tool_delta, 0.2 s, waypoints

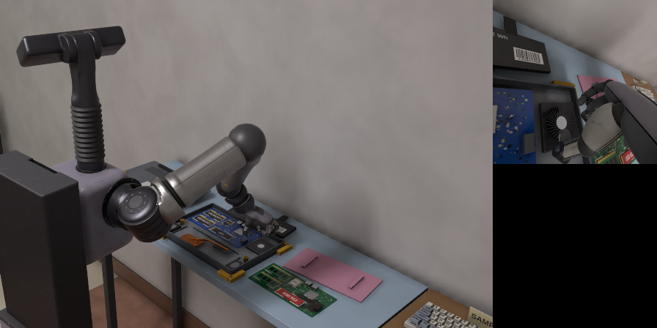R 66 943 1512, -1 100 5, 100 1 -1, 28, tips 13 11 91, 13 67 92, 5 36 62, -8 34 55. Base. Camera 991, 1 43 90, 100 -3 0

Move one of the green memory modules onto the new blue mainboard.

R469513501501501476501t500500500i500500500m500500500r500500500
